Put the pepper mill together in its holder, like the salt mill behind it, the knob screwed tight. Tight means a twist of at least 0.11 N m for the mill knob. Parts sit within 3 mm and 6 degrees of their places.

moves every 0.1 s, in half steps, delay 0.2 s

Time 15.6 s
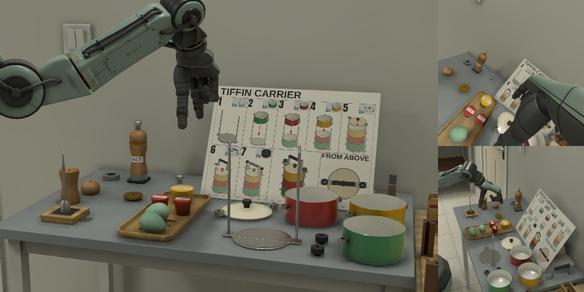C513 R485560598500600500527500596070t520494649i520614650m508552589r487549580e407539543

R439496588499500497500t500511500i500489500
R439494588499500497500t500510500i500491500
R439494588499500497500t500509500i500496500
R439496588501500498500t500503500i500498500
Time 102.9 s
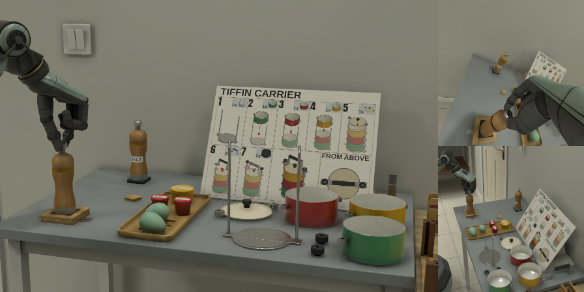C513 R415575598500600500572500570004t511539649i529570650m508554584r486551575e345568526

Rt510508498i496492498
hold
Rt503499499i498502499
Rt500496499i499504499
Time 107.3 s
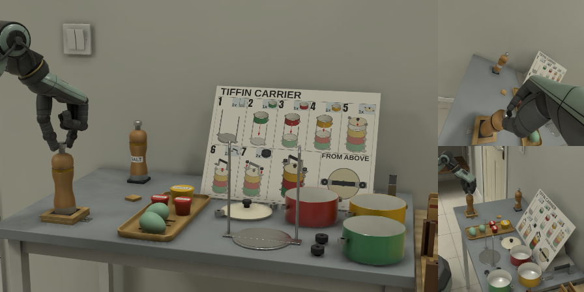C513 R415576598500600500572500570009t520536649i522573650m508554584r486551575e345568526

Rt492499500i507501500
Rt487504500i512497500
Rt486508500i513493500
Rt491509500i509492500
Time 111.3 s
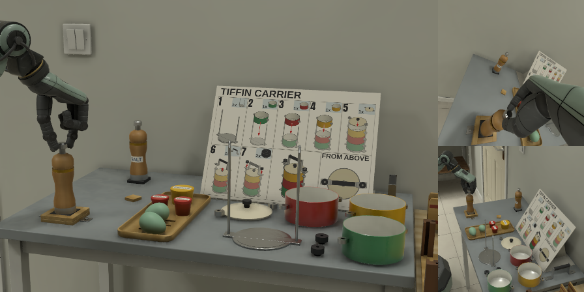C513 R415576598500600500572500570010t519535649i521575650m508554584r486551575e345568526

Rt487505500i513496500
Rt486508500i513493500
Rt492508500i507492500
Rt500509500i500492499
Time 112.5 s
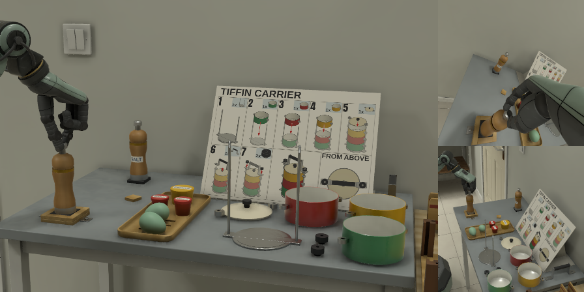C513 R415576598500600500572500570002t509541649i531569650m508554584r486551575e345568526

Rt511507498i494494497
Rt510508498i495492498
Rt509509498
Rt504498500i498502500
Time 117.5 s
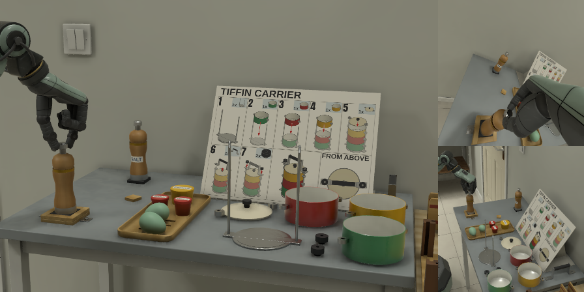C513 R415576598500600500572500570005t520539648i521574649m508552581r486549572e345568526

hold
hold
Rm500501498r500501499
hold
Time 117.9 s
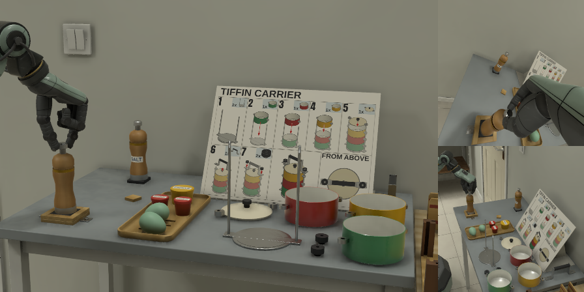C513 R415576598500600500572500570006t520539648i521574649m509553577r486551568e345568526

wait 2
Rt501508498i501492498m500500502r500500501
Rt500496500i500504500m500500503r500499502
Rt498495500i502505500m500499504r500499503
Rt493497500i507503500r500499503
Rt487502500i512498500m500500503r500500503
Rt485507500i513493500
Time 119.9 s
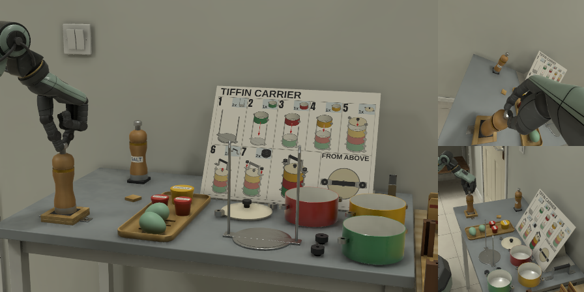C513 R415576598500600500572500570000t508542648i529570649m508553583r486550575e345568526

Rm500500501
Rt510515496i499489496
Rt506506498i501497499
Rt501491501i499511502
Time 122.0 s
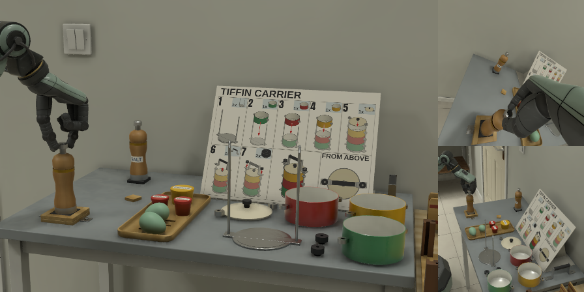C513 R415576598500600500572500570008t519537649i521576650m508552590r486548580e345568526

Rt501505498i501493498m500500498r500500498
Rt501511497i502487496m500499496r500500496
Rt501514496i502484495
Ri502486495m500500496r500500496
Rt501514496m500500496r500500497
Rm500500496r500500497
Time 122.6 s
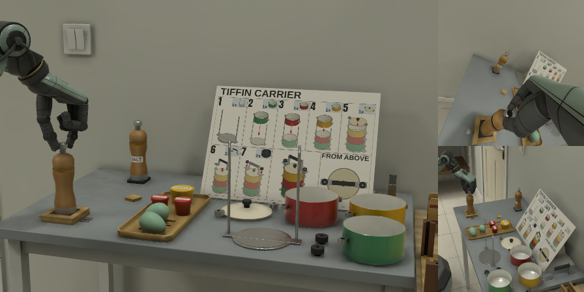C513 R415576598500600500572500570005t520538648i521574650m508551586r486548576e345568526

Ri502486496m500500496r500501497
Rm500500496r500501497
hold
Rm500500497r500501497
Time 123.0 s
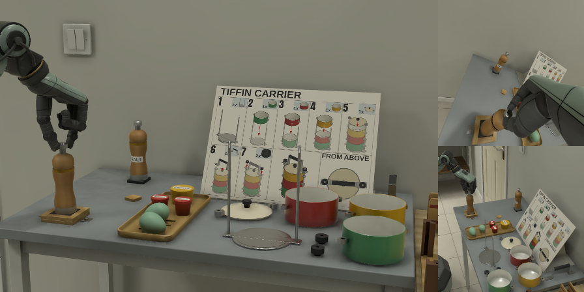C513 R415576598500600500572500570005t519539648i521574650m508552581r486549572e345568526

hold
Rm500501498r500501497
hold
hold
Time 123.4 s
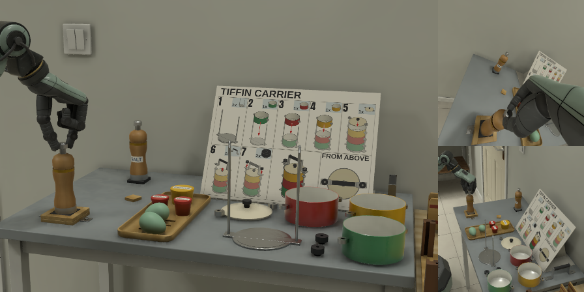C513 R415576598500600500572500570006t519539648i521574650m508552577r486550568e345568526

Rm500502498r500501500
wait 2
Ri502487496m500499501r500500501
Rt500500499i500500499m500499503r500499502
Rt499495500i500505500m500499504r500499503
Rt495496500i504504500m500500504r500499503
Rt489500500i510500500m500500503
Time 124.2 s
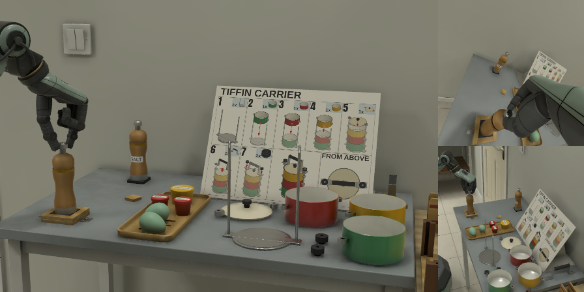C513 R415576598500600500572500570007t519538648i521574650m508554577r486551569e345568526

Rt486505500i514495500m500500502r500499502
Rt487508500i512492500m500500502
Rt495509500i505491499r500500502
Rt505512499i497488498m500500502
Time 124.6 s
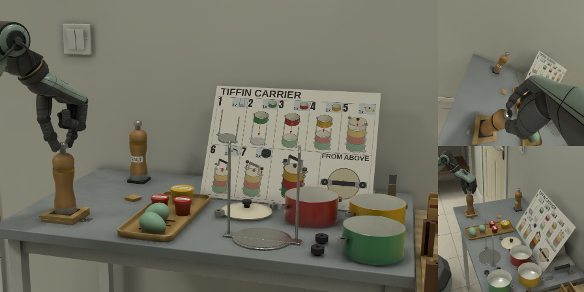C513 R415576598500600500572500570009t509536648i531576650m508553581r486550572e345568526

Rt512515498i493485496
Rt514509499i494489497r500500501
hold
Rt514509499i495490496m500500501
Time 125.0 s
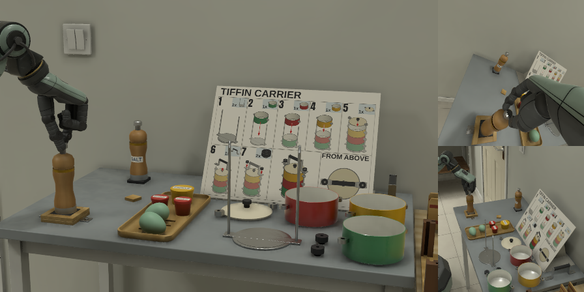C513 R415576598500600500572500570000t506545648i534567650m508553583r486550573e345568526

Rt514509497i495490495
Ri494490495
Rt516510496i494489495r500500501
Rt516512496i494488495
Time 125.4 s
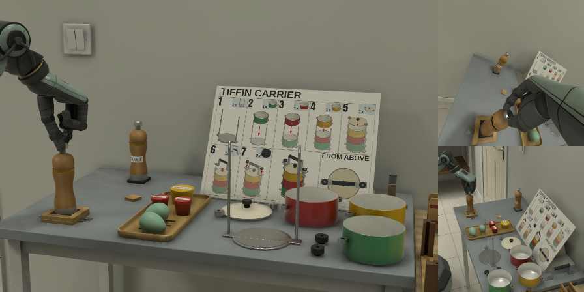C513 R415576598500600500572500570000t507545648i532568650m508553584r486550574e345568526

Ri495488495
Rt513515495
Rt501507497
Rt500500499i499502500
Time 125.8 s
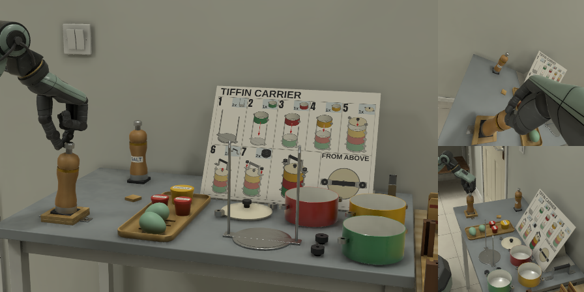C513 R415576598500600500572500570000t520548646i524562647m508553584r486550575e345568526

Rt499490502i498512503
Rt500485502i498516503
Rt500487502
hold
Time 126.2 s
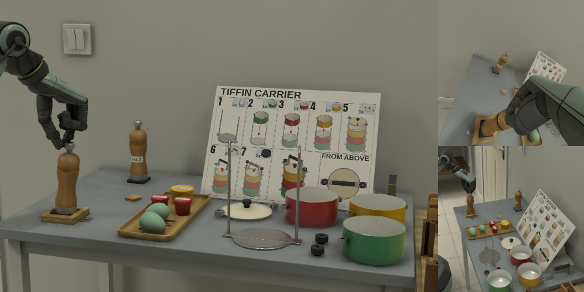C513 R415576598500600500572500570000t519547646i522565648m508553584r486550575e345568526

hold
hold
hold
Rt500500501i499500500m500499504r500499503
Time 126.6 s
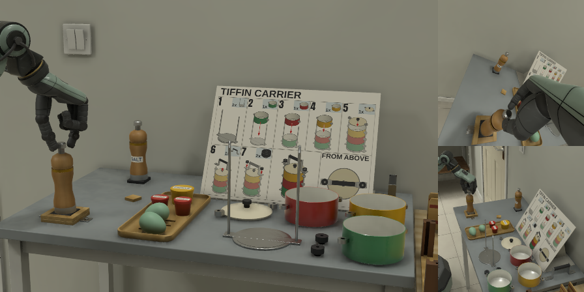C513 R415576598500600500572500570013t519534648i521579650m508553584r486550575e345568526

Rm500498505r500499505
Rt500498501i499502500m500499504r500499504
R500488500t500495500i499505500m500500502
R500470500t500491500i499508500
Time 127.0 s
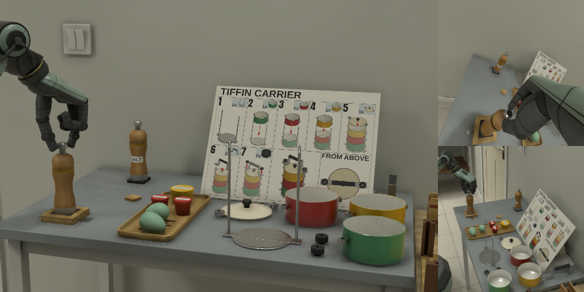C513 R415576598500600500572500570013t519533649i520579650m508552588r486549579e345568526

R500450500t500489500i499511500
R500434500t501489500i500511500
R502430501t501491500i500509500
R502436501
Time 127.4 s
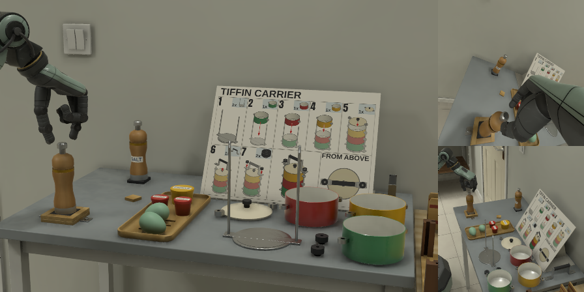C513 R415569598500600500572500570025t519525649i519587650m508552589r486549580e348567529

R500450500t500497500
R500466500
R500482500
hold
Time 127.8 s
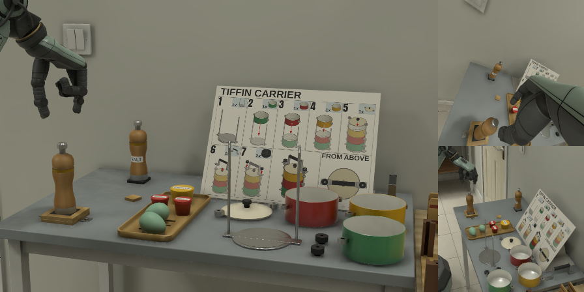C513 R415555598500600500572500570038t520517649i519595650m508552589r486549580e358565538

hold
hold
hold
hold
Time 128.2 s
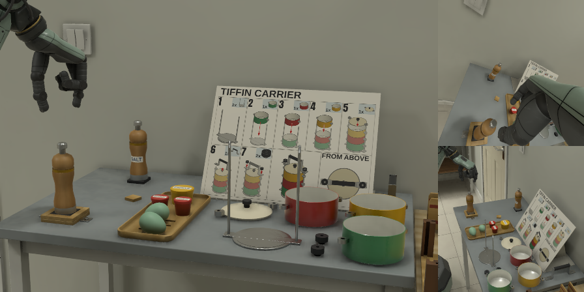C513 R415553598500600500572500570038t520516649i519596650m508552589r486549580e359565539

hold
hold
hold
hold
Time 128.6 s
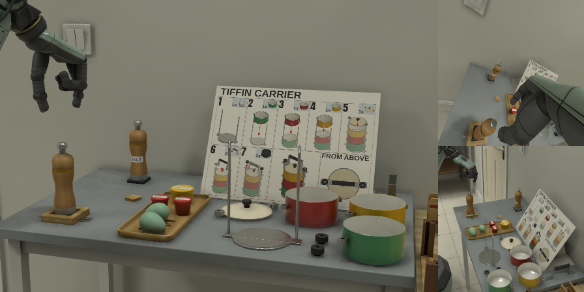C513 R415553598500600500572500570038t520516649i519596650m508552589r486549580e359565539

hold
hold
hold
hold
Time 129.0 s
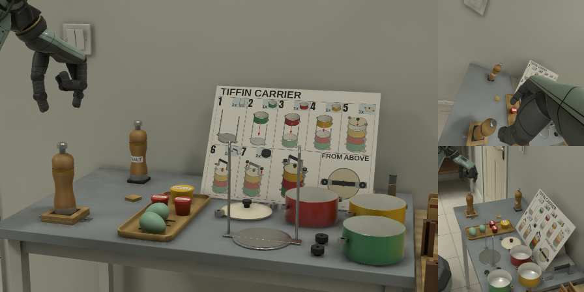C513 R415553598500600500572500570038t520516649i519596650m508552589r486549580e359565539

done
